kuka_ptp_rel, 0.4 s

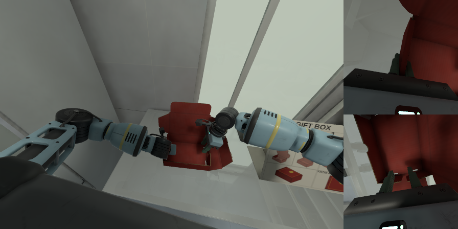R joints 93 25 -95 88 90 -70 -36, 482 -56 97, -3 24 -97, 99 14 1, 37. L joints 86 32 -108 110 35 -74 102, 467 138 22, 51 7 -86, 13 -99 0, 9. Torso joints 500. Base. Head 14 40. Camera 118 21 594, 74 18 -65, 24 -97 0

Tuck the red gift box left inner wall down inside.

R: PTP_REL {A1 -0.34, A2 -0.09, A3 -0.12, A4 -0.23, A5 -0.01, A6 0.15, A7 -0.14}
L: PTP_REL {A1 -1.46, A2 -0.91, A3 -2.68, A4 0.81, A5 -10.95, A6 -2.76, A7 5.79}
L: GRIP(8.1)
SET_torso({t1 1.1})
